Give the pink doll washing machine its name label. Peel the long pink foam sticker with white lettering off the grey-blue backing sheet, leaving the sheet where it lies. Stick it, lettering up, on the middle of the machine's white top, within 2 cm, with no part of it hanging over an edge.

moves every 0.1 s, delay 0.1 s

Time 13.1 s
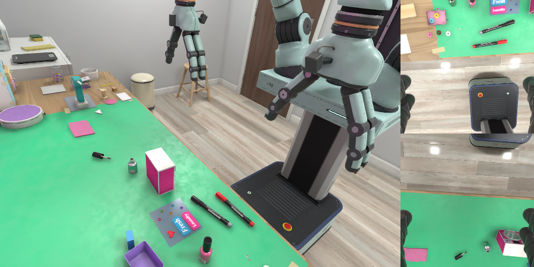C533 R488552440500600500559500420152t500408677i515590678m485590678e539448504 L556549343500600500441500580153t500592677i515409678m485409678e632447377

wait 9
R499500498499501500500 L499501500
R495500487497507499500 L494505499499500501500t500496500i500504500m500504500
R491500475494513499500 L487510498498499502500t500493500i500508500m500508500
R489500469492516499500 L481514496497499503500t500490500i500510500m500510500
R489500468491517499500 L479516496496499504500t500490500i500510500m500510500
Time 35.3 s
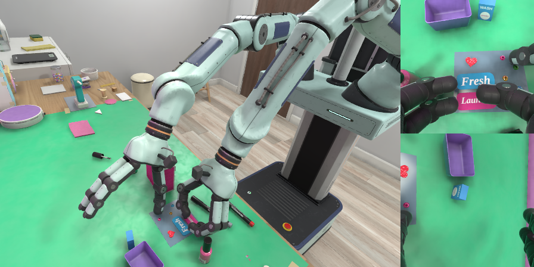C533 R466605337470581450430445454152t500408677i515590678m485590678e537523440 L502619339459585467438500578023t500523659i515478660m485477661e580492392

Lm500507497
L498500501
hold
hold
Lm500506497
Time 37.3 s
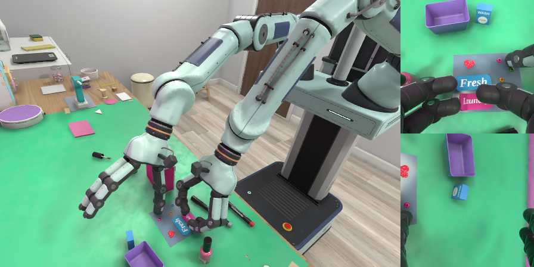C533 R466605337470581450430445454152t500409677i515590678m485590678e537523440 L502616339459585467438500578021t500523659i515478660m485481659e580491392

hold
L498501501m500500501
L497501502m500499501
L497501502
L497500502
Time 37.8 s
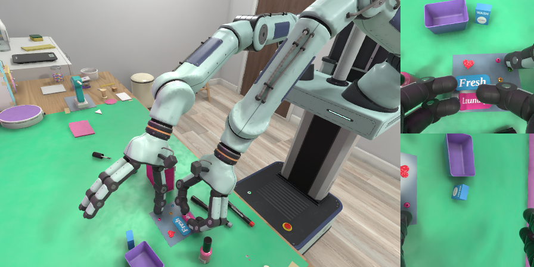C533 R466605337470581450430445454152t500409677i515590678m485590678e537523440 L501616340459585467438500578021t500523659i515478660m485480659e580491392

L497500502m500500501
L496499503
L496499503m500500501
L495500504
Rt500500501 L495501504
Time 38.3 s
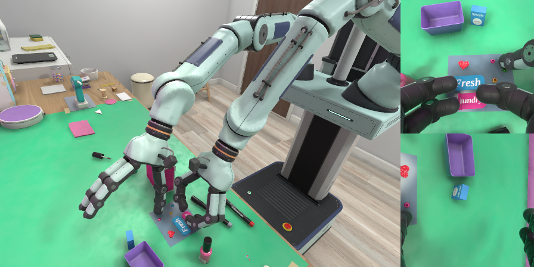C533 R466605337470581450430445454152t500409677i515590678m485590678e537523440 L500615341459585467438500578022t500523659i515478660m485479660e580490393

L496502504
Rt500501500 L496502504
L496503504
Rt500500499 L496504504m500500499
L496506503
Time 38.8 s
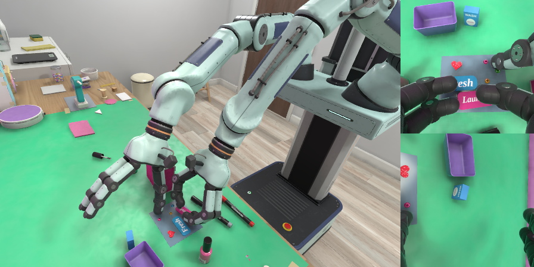C533 R466605337470581450430445454152t500410677i515590678m485590678e537523440 L498616344459585467438500578022t500523659i515478660m485479661e579491395

L497505502m500499499
Rt500500501
Rt500501501
hold
hold
